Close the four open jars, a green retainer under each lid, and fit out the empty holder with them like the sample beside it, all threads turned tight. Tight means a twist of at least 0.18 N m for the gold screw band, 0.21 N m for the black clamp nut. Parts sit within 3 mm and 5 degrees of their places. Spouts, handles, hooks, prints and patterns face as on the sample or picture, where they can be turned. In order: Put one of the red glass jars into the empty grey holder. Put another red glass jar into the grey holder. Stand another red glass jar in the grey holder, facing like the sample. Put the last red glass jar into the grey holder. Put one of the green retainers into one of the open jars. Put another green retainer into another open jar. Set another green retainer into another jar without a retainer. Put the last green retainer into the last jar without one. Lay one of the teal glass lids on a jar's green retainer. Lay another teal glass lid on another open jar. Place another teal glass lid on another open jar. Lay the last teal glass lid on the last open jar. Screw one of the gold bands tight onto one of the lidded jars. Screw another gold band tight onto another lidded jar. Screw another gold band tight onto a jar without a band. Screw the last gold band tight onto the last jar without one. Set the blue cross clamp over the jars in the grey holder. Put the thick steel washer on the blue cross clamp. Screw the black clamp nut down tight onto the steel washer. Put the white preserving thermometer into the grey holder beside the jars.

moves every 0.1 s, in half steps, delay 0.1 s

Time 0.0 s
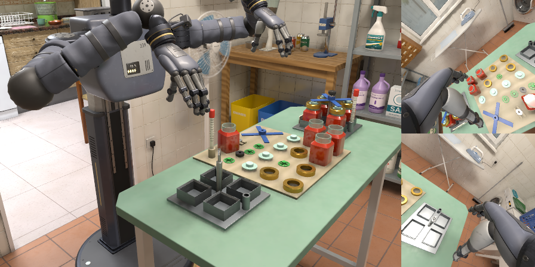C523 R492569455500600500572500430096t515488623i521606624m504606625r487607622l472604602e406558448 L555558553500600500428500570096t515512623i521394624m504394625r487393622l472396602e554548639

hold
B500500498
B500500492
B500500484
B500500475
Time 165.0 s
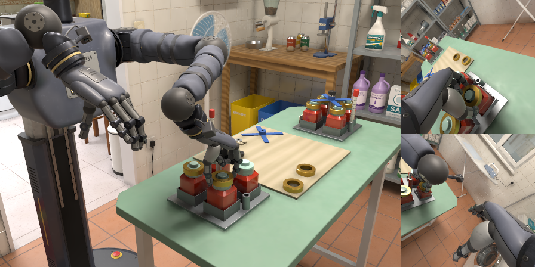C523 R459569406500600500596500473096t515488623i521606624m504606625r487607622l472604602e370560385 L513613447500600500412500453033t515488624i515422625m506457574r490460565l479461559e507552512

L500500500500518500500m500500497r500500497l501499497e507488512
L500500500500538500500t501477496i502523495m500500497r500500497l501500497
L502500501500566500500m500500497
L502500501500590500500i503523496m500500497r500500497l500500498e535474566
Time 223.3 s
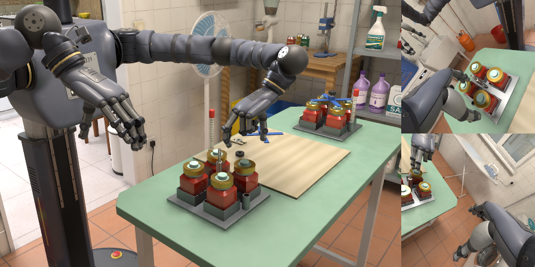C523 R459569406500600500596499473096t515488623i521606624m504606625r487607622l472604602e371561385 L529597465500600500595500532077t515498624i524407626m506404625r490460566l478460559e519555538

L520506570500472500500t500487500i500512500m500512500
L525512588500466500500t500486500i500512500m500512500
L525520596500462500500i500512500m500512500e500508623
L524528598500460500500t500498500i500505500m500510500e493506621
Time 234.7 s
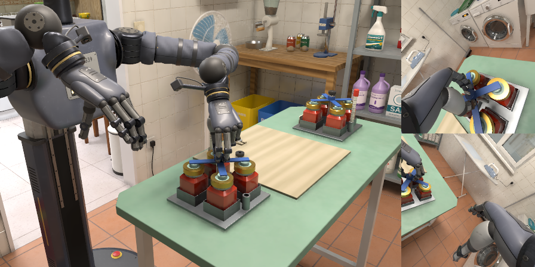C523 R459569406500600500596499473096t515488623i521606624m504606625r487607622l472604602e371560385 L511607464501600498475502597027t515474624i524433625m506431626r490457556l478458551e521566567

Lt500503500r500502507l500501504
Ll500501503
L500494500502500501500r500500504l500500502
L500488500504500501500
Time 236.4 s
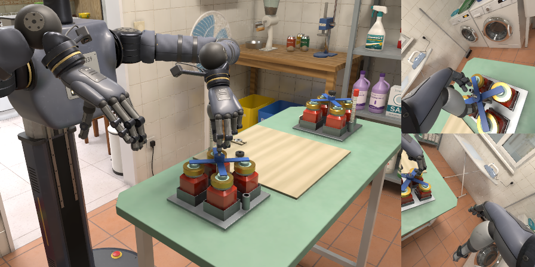C523 R459569406500600500596499473096t515488623i521606624m504606625r487607622l472604602e371560385 L511598464500600499475501597041t514484626i523420627m505437620r490460566l478460559e521561566

Lt500524497i494479496m501514464
Lt500514497i495489497m501505479
hold
Lm500500494
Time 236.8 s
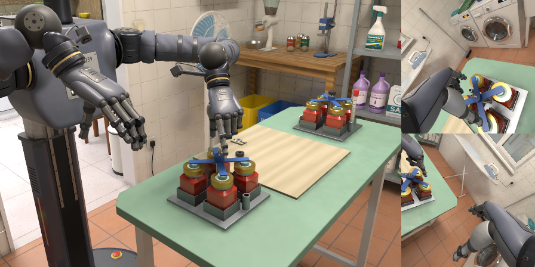C523 R459569406500600500596499473096t515488623i521606624m504606625r487607622l472604602e371560385 L511598464500600500475501597071t515512623i515395624m506457579r490460566l478460559e521561566

Lt501496501i500501500
L501500504t500486501i500509501
L502500509t500484499i500512501
L506500529500502500500t500487496i500511500
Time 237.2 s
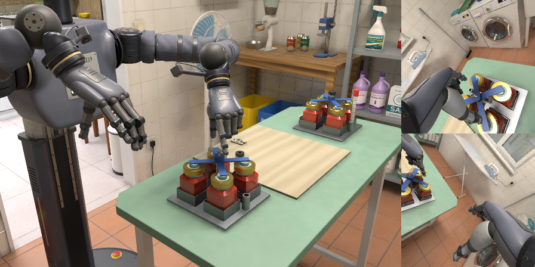C523 R459569406500600500596499473096t515488623i521606624m504606625r487607622l472604602e371560385 L511598464500600500475501597059t515503624i515402626m506456574r490460566l478460559e521561566

L514500552t500490490i500511491
L518502574500504500500t501489485i500512485
L522506591499506502500t501489487i501511484
L525516596501506502500t501491492i501510490
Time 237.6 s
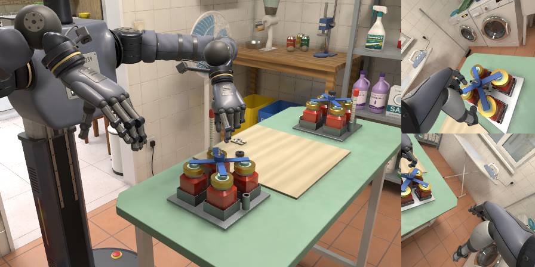C523 R459569406500600500596499473096t515488623i521606624m504606625r487607622l472604602e371560385 L514599477501600499477501597034t516487612i515419614m506456574r490460566l478460559e520561577

L525528594502506501500t500497497i501503496
L522538591500506500500t500496499i500502499
L522542591500506500500t500498499i500501499
L522544590t500501500i500501500
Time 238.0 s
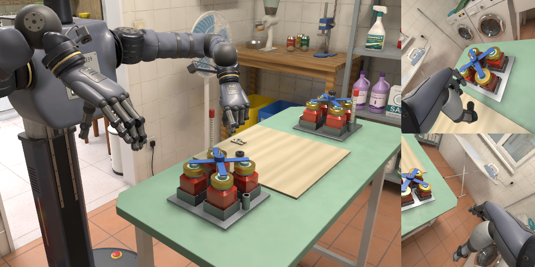C523 R459569406500600500596500473096t515488623i521606624m504606625r487607622l472604602e371560385 L520605497500600499482501598024t516480607i516425608m506456574r490460566l478460559e511561599

L522544590500504500500t500501500i500502500
L522546590500506500500t500496499i500505499m500500498r500500498l501500498
L524546590502506501500t500499500i500500501m501500500r500500499l501500500
L525546588502506501500t500497499i500503499m500500499
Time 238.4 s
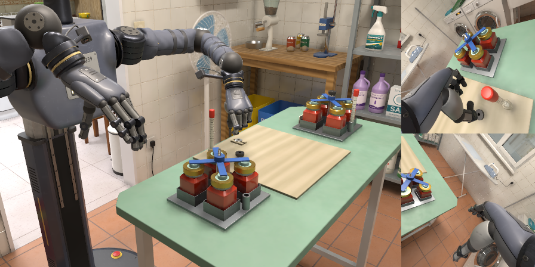C523 R459569406500600500596499473096t515488623i521606624m504606625r487607622l472604602e371560385 L525615517500600499485501599021t516478606i517429607m506456573r490460565l479460559e500559615

L523544588500506500500t500500501i500499500m500500501r500500501
L522544590500506500500
L522546590i500499501
L521542581500504500500
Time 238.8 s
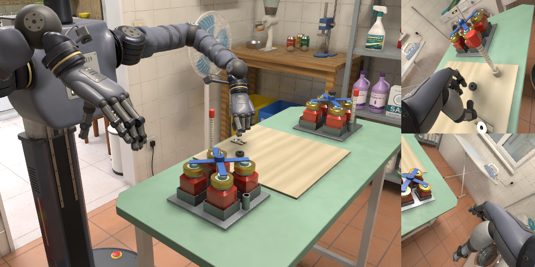C523 R459569406500600500596499473096t515488623i521606624m504606625r487607622l472604602e371560385 L530626539500600500489500599021t516478607i517428607m506456574r490460566l479460559e488553625

L519536572500506500500
L515526550
L507514527
L501504511
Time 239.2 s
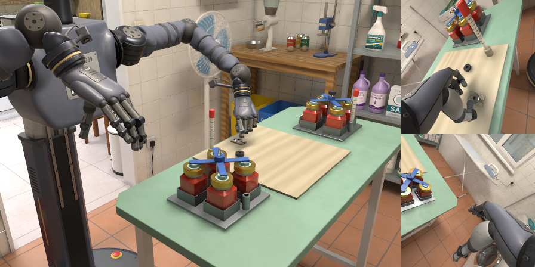C523 R459569406500600500596499473096t515488623i521606624m504606625r487607622l472604602e371560385 L533632550500600499492501600021t516478607i517428608m506456574r490460566l479460559e486552627

hold
hold
hold
L498508499
L496516501
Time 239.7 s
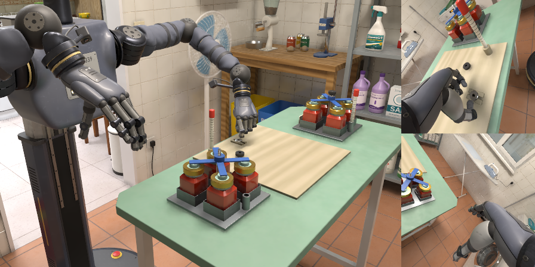C523 R459569406500600500596499473096t515488623i521606624m504606625r487607622l472604602e371560385 L533632551500600500492500600021t516478607i517428608m506456574r490460566l479460559e485551628

L498520501
L500520500
L500516500
L500512500t501495499i500504500
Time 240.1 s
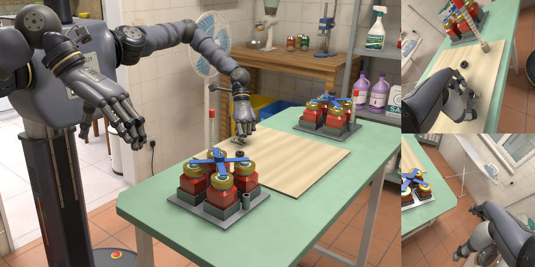C523 R459569406500600500596499473096t515488623i521606624m504606625r487607622l472604602e371560385 L533636551500600500492500600021t516478607i517428608m506456574r490460566l479460559e486552627

L500508500i500505500
L498506499i501505500
Li501505500
Lt500499500i500505500
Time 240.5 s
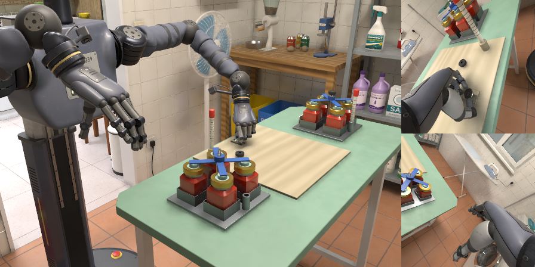C523 R459569406500600500596499473096t515488623i521606624m504606625r487607622l472604602e371560385 L533638551500600499492501600014t517474606i517432608m506456574r490460566l479460559e487553626

Lt500499500i500505500
Lt500500501i500502500
Lt500499499i500502499
Lt500497498i500503498m500500497r500500497l500500498
hold
L502498501t501496499i501505499m500500497r500500497l500500497
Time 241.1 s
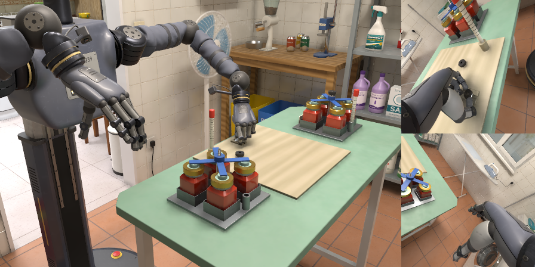C523 R459569406500600500596499473096t515488623i521606624m504606625r487607622l472604602e371560385 L533638551500600500492500600011t517472606i518436608m506456573r490460565l479460558e487553626

L500492500i501506498m500500497r500500497
L500478500t500496499i501507498m500500497r500500497l500500498
L499464498t500494498i501507497m500500497r500500497l500499498
L498452485
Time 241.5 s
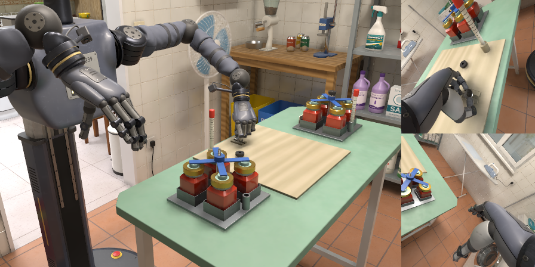C523 R459569406500600500596500473096t515488623i521606624m504606625r487607622l472604602e371560385 L533634551500600500492500600011t518472607i518436608m506456568r490460561l479460555e485551627

L492446469t500494497m500500497r500499497l501499498
L487446444
L481448422i501508497m500500497r500499498l500499498
L478448409t499496498i501506498m500499497r500499498l500500498
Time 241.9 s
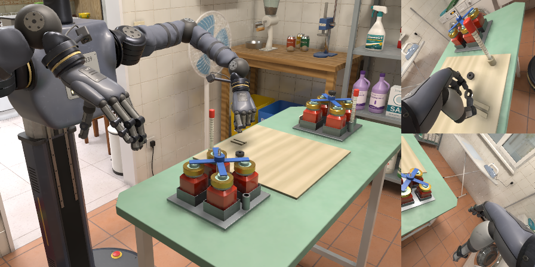C523 R459569406500600500596499473096t515488623i521606624m504606625r487607622l472604602e371560385 L531624542500600500492500600011t518472607i518436608m506456566r490459558l479459553e486551627

L479448405t499498498i501504498m500499499l500500499
L479450405m500500501r500499500
L477450406m500500502r500500502l500500501e554520451
L477452406m500500502l500500502e556514443
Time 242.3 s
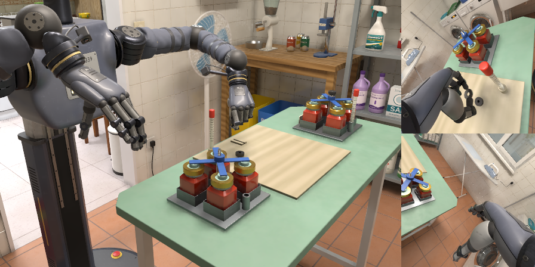C523 R459569406500600500596499473096t515488623i521606624m504606625r487607622l472604602e371560385 L526613521500600500492500600011t517472607i518436608m506456565r490458557l478459552e495557620

L477452404e559508432
L476458402e557514423
L477464400e556514412
L475478399e552510407
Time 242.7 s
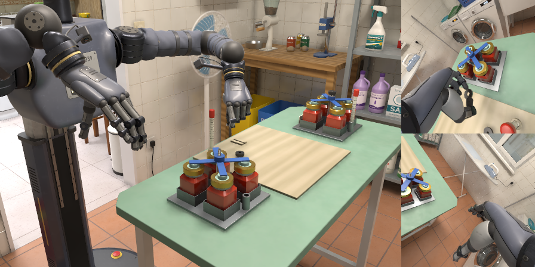C523 R459569406500600500596499473096t515488623i521606624m504606625r487607622l472604602e371560385 L521603500500600500492500600011t517472607i518436608m506456566r490458559l478459554e507560605

L475488397e546508403
L476496395
L475500397i501505498m500500501l501501500
L478500409t500497499
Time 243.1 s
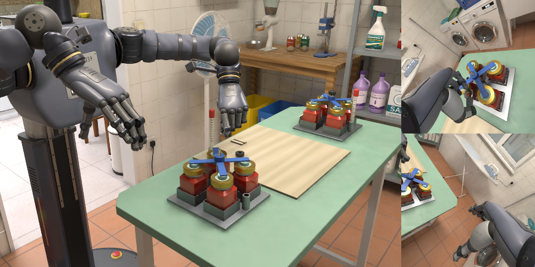C523 R459569406500600500596499473096t515488623i521606624m504606625r487607622l472604602e371560385 L516601478500600500492500600011t517472607i518436608m506456566r490458559l478459554e518562584

L482502424t500497498m500500499l500500499
L486508452i501506497r499499499
L492512477m500500498
L498508493t500496498r500499498l500499499
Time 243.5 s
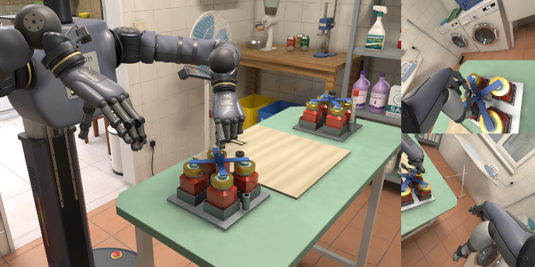C523 R459569406500600500596499473096t515488623i521606624m504606625r487607622l472604602e371560385 L512602463500600500492500600011t518472607i518436608m506456566r490458558l478459553e521564567

Lm500500498
hold
L500500500
hold
L499502502
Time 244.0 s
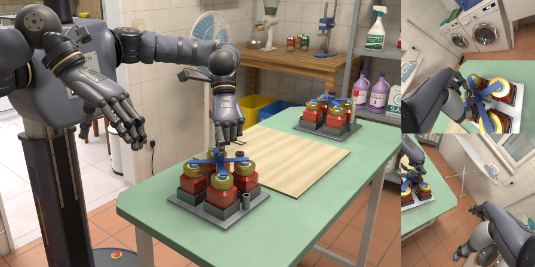C523 R459569406500600500596499473096t515488623i521606624m504606625r487607622l472604602e371560385 L512603463500600500492500600011t518472607i518436608m506456563r490457557l478458552e521564566

L499504504
L499504502
L500504500
L498506499
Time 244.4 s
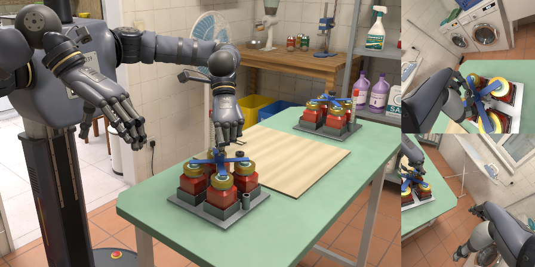C523 R459569406500600500596499473096t515488623i521606624m504606625r487607622l472604602e371560385 L512603463500600500492500600011t518472607i518436608m506456563r490457557l478458552e521565566

L498506499
L500504500
L500504500
hold
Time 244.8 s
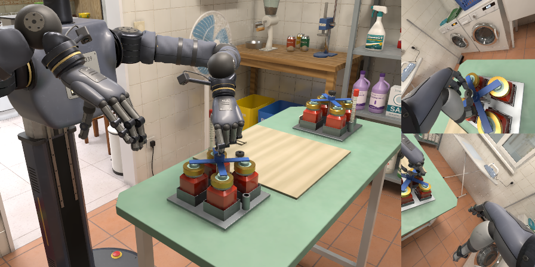C523 R459569406500600500596499473096t515488623i521606624m504606625r487607622l472604602e371560385 L512605463500600500492500600011t518472607i518436608m506456563r490457557l478458552e521565566

hold
L499500502
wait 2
L500502500
L500504500
L500508500
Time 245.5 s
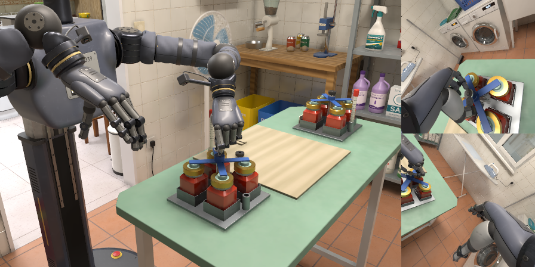C523 R459569406500600500596499473096t515488623i521606624m504606625r487607622l472604602e371560385 L512605463500600500492500600011t518472607i518436608m506456563r490457557l478458552e521565567

L500510500
L500510500
L500510500
L500508500
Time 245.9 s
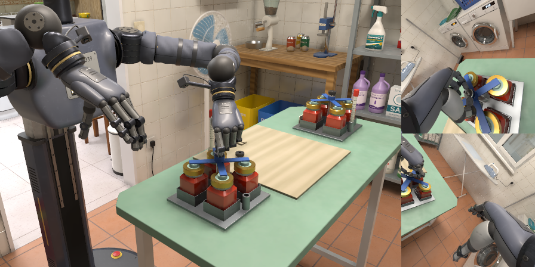C523 R459569406500600500596499473096t515488623i521606624m504606625r487607622l472604602e371560385 L512607463500600500492500600011t518472607i518436608m506456563r490457557l478458552e521566567

L500506500
Le501494502
Lt499497498i500505498
Lt500499500i500502500
